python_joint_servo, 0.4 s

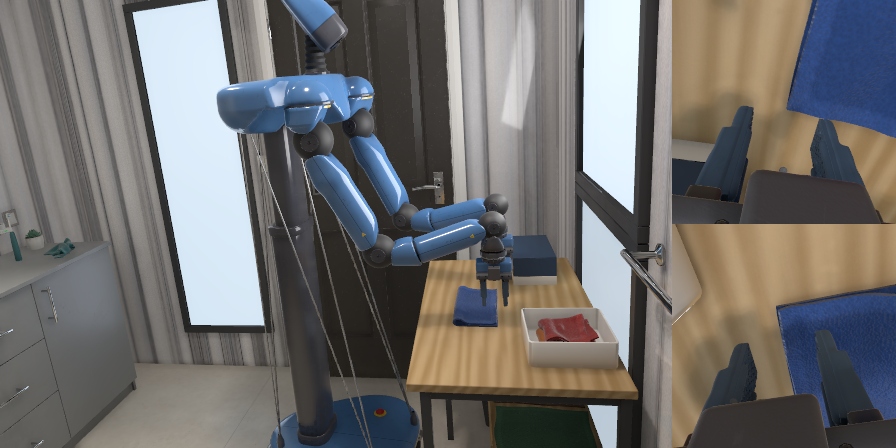R joints -10 19 88 0 -107 96, 543 -132 76, 0 0 -100, -100 -7 0, 46. L joints -14 20 86 0 -106 -71, 541 98 75, 0 0 -100, -100 -7 0, 46. Torso joints 708. Base. Camera 639 -1604 712, -34 91 -25, 94 32 -11
right.servo_j([-0.179, 0.338, 1.529, 0.000, -1.865, 1.680])
right.gripper.move(0.046)
left.servo_j([-0.251, 0.354, 1.503, -0.003, -1.859, -1.246])
left.gripper.move(0.046)
torso.move(0.708)
base.move(0.000, 0.000, 0.000)

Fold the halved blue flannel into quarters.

right.servo_j([-0.118, 0.302, 1.616, -0.017, -1.886, 1.439])
right.gripper.move(0.051)
left.servo_j([-0.295, 0.350, 1.521, -0.002, -1.873, -1.019])
